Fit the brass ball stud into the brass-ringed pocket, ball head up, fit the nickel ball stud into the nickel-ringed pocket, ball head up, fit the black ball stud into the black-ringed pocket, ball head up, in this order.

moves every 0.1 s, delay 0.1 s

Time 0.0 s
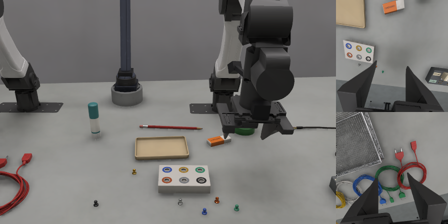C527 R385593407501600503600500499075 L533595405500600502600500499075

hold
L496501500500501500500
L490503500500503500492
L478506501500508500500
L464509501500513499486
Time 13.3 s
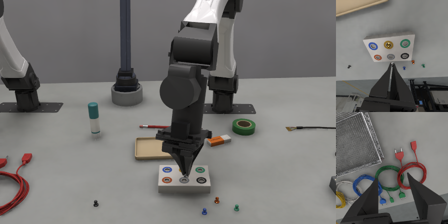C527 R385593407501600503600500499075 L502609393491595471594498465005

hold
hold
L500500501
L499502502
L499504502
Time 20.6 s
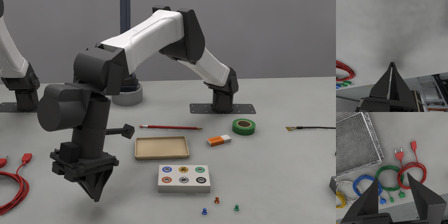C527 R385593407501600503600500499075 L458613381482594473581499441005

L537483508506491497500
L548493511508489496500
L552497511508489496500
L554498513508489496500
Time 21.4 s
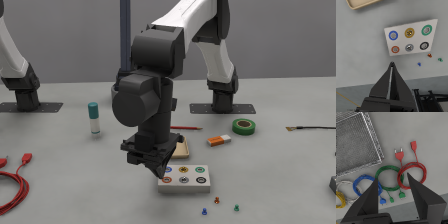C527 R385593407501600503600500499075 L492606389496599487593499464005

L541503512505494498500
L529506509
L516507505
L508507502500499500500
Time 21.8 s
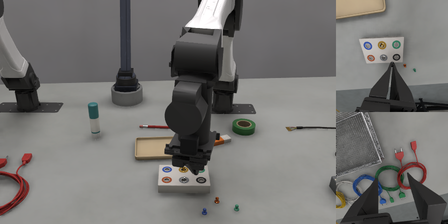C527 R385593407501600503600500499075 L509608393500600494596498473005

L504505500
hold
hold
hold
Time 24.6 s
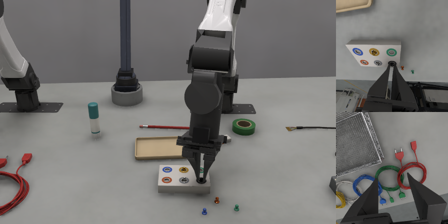C527 R385593407501600503600500499075 L511613394492594466596499474016

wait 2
L500498502501500500500
L501495504
L502486505
L501476505500500500513
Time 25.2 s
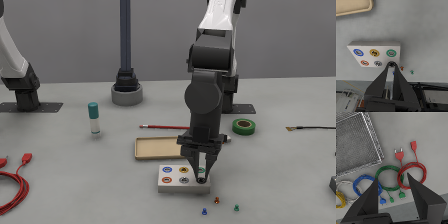C527 R385593407501600503600500499075 L511613395492594468597499474016

L501468507
L502466511499500500516
L505468516
L505471519500500500504
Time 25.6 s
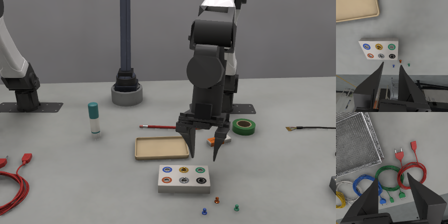C527 R385593407501600503600500499075 L512601398492594467597499474041

L503477517
L503485511
L502491506
hold
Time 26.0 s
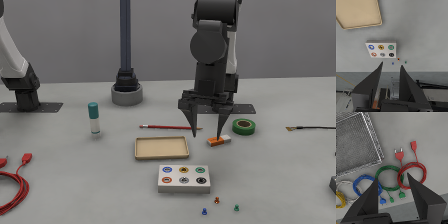C527 R385593407501600503600500499075 L513594404492594468596499474045

hold
hold
hold
hold
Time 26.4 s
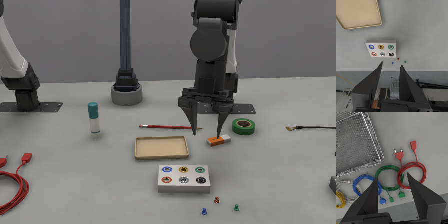C527 R385593407501600503600500499075 L514594405492594468596499474045

hold
hold
hold
hold
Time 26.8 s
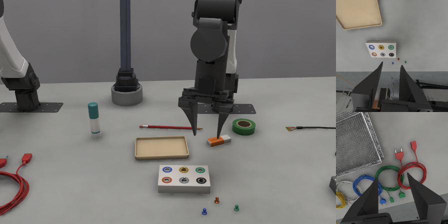C527 R385593407501600503600500499075 L514594405492594468596499474045

done
